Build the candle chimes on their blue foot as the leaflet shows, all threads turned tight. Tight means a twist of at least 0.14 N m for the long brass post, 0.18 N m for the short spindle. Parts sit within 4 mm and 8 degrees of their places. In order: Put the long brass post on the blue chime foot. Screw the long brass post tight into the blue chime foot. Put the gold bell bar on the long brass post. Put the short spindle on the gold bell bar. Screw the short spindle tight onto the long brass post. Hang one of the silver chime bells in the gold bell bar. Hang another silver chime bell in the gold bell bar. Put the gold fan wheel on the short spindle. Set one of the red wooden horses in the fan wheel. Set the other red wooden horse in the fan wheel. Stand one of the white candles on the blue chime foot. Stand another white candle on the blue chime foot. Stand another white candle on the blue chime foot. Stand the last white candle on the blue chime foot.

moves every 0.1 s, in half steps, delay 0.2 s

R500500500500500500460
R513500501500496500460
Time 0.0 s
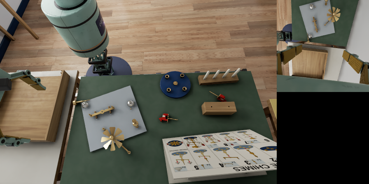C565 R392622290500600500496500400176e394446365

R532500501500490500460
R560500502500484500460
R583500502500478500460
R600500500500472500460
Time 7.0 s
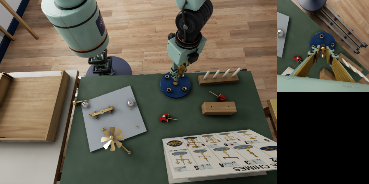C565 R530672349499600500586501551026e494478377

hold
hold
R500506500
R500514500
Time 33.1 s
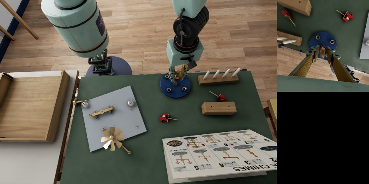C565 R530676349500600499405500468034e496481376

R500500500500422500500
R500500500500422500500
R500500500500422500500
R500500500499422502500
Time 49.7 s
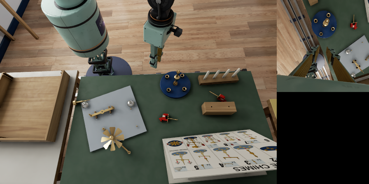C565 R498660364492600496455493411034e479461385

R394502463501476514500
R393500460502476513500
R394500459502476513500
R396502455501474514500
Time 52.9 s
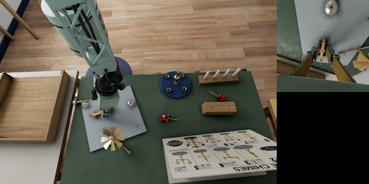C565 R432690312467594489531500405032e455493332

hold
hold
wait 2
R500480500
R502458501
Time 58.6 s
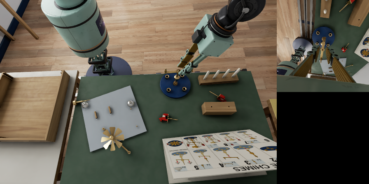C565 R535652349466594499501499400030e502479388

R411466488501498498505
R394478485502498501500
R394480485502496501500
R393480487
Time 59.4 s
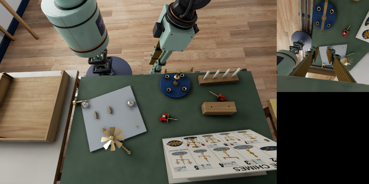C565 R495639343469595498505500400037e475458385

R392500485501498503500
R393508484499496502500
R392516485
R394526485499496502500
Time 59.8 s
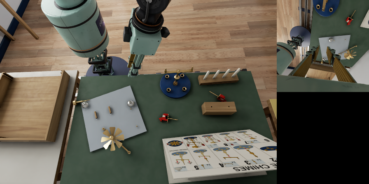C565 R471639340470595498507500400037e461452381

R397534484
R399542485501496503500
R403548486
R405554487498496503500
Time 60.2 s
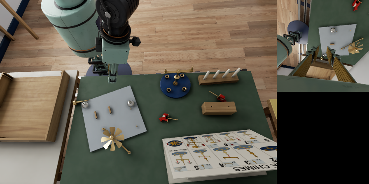C565 R448646337471596498510501400037e451453372

R407554488
R410556487497498501500
R411556485499496502500
R414552487499496502500
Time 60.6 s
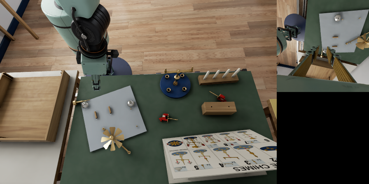C565 R428658334471596497512501401037e442461357

R420550489
R421550487497498501500
R421550487497496501500
R421550487
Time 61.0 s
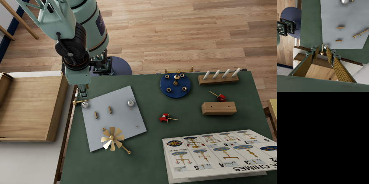C565 R409669332472596497514501401037e431470342

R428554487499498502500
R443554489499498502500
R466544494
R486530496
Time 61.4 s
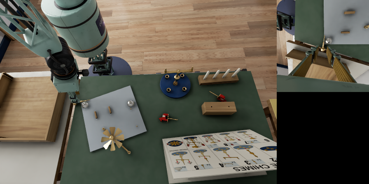C565 R394680329473596497516501401037e418481329

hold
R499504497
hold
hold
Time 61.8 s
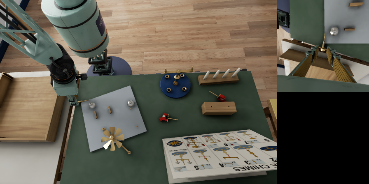C565 R392684329472596496516500401037e417485325

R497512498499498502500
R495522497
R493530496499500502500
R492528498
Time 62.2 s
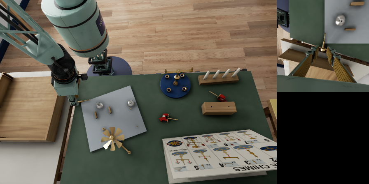C565 R392687329472596495517500401037e417488323

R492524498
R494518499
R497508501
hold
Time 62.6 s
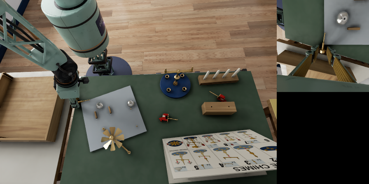C565 R390692328471596495516500401037e417494319

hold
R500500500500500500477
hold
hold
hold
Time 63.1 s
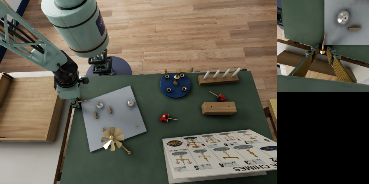C565 R390693328471596495516500401036e417494319

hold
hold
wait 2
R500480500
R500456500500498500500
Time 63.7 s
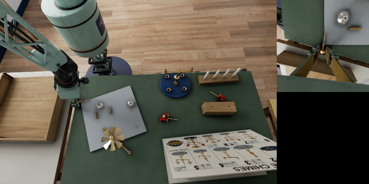C565 R390693328471596495516500401025e417494319

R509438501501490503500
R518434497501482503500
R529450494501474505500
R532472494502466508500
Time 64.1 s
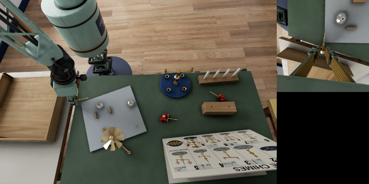C565 R391682328471595493522500402025e418482328

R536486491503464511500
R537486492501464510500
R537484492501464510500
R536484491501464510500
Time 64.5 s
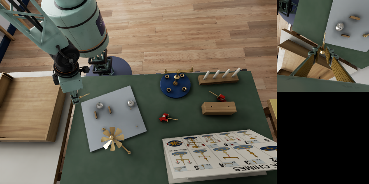C565 R398676327468594487545503411025e429479333

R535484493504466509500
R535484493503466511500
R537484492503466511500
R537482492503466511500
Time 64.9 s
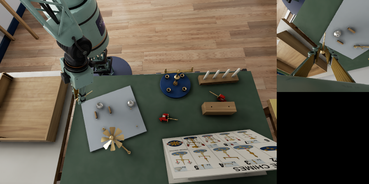C565 R406672325465591480567509427025e439477338

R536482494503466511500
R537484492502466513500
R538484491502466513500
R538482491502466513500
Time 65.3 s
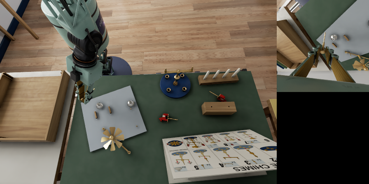C565 R414669323464589472583517447025e449476343

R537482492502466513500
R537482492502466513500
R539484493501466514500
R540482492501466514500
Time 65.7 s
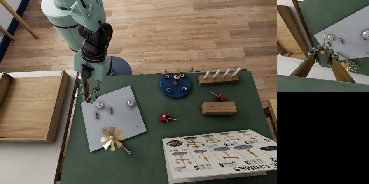C565 R423665321463586464592527470025e457474349

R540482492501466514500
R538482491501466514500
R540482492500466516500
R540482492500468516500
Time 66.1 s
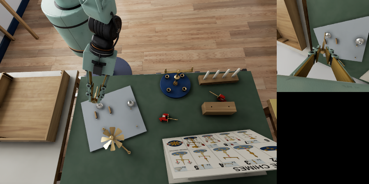C565 R432661320464582455592538495025e465474355

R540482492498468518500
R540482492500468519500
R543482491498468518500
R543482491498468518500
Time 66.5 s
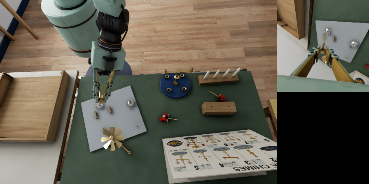C565 R440657318466577447585550518025e472473361

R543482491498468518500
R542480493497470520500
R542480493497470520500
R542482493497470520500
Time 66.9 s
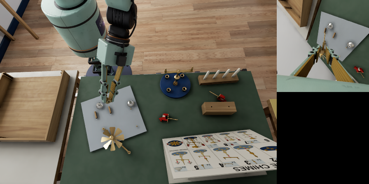C565 R450653316469573439570561537025e479473367

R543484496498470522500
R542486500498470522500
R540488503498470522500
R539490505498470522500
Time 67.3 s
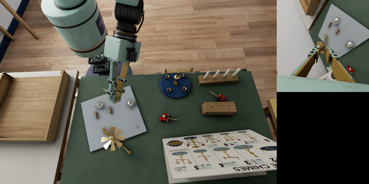C565 R459649315472567432549571550025e485474372

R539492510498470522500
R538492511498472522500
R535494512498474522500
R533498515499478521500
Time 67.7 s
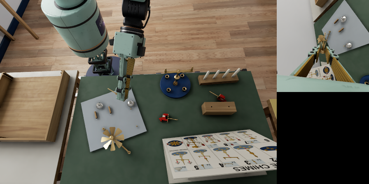C565 R468647316477562425524578558025e492477377

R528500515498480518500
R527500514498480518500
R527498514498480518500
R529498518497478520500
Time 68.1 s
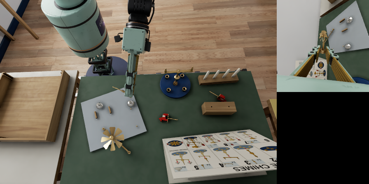C565 R475646320481559421502580559025e499480381

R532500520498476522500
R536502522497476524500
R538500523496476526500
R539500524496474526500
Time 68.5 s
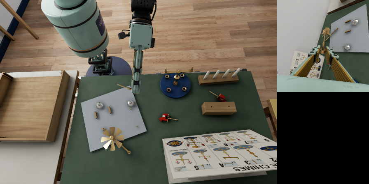C565 R481646323486555418478579557025e506483387

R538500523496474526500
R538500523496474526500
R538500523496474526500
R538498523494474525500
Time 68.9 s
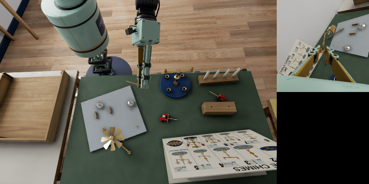C565 R490646329491550414453574548025e514488394

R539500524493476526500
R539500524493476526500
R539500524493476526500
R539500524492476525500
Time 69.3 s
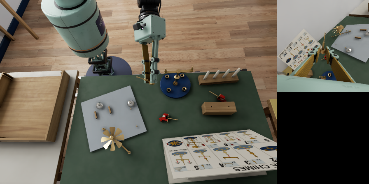C565 R498646334498546411430563534025e520492401

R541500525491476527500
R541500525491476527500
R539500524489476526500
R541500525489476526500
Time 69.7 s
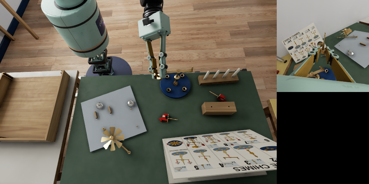C565 R507646339506541409414548516025e527497409

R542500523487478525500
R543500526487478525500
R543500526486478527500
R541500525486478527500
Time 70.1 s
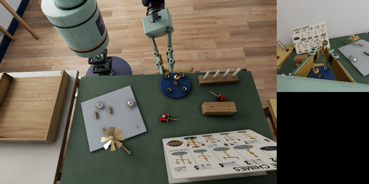C565 R516646345514535407405530497025e533503416

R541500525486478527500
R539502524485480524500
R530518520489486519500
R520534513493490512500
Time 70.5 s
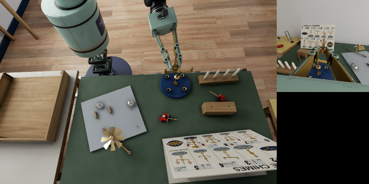C565 R525646350522529407402509480025e537508423

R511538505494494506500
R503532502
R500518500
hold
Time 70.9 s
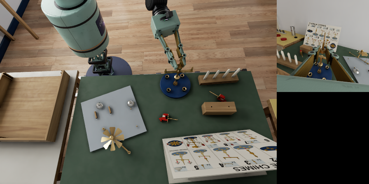C565 R529653353525525407403499474025e543520425

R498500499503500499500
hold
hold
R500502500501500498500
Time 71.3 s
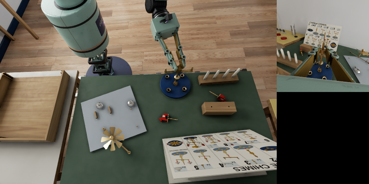C565 R529654353525526407404500474025e543520424

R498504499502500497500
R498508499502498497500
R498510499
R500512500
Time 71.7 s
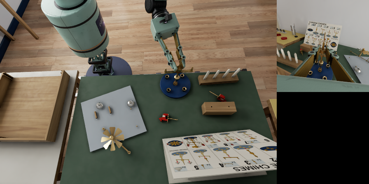C565 R529655353526527407404502474025e543521423

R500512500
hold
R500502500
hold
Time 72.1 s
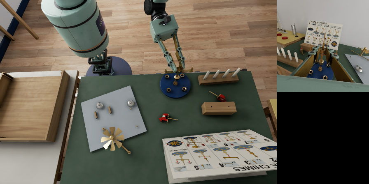C565 R529657352527526407404502473025e544524423

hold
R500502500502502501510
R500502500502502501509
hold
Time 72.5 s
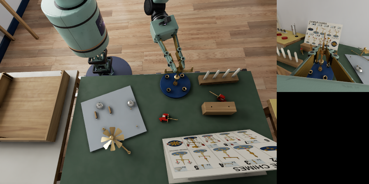C565 R529657352526526407404502473025e544523423

hold
hold
hold
hold
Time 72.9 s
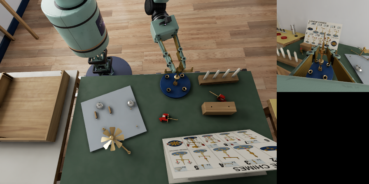C565 R529658352526527407404502474034e544523423

hold
R495494520
R488488539
R483478558500504496500
R482470560502512492500
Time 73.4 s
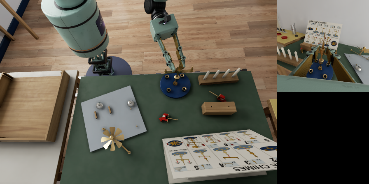C565 R528656357526527407404502473034e545522428

R489466540506522487500
R495466511508530484500
R500470493509532482500
R503468495508532479500
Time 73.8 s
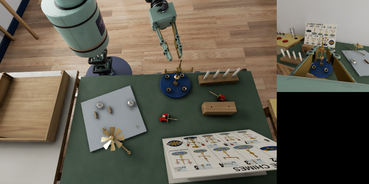C565 R525649365517528406402512486034e542511442

R501468494508532479500
R502468492508532479500
R502470492506530478500
R500470493506528478500
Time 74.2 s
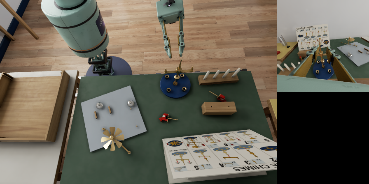C565 R526642363499532405405528511034e534497443

R500470493508526479500
R502470492509526477500
R502474492510526476500
R501474494510526476500
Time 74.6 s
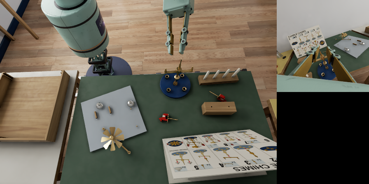C565 R526636362485539409415542532034e526485440

R501474494510526476500
R501474494512526477500
R501476494512526477500
R499476495512526477500
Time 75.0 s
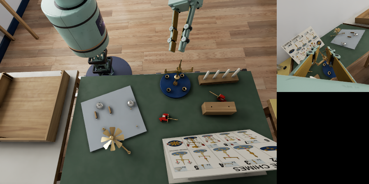C565 R526630361476550417432553551034e516474436

R501476494512526477500
R501476494511526478500
R501474494511526478500
R501476494511526478500
